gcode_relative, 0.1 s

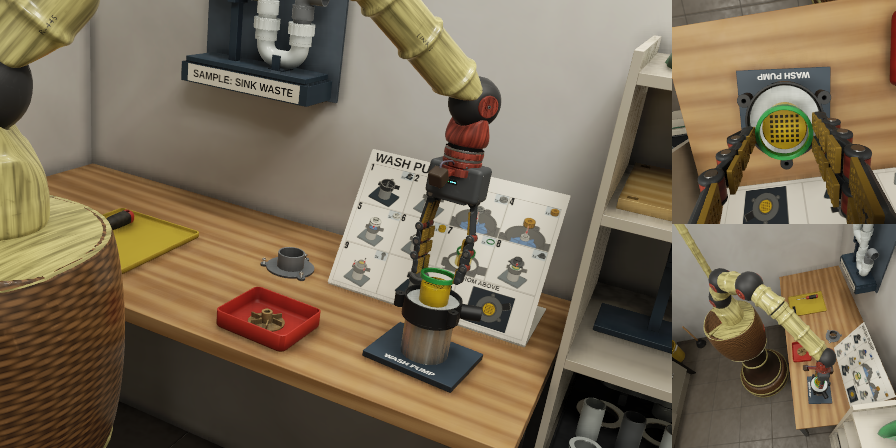R 492 -520 181, -8 1 -100, 18 98 0, 58. Base. Camera -635 -738 666, 88 32 -36, 38 -92 11

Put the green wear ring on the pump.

G91 G1 X-0.4 Y-0.2 Z-2.3 A0.5 B0.5 C-0.1 S52.4
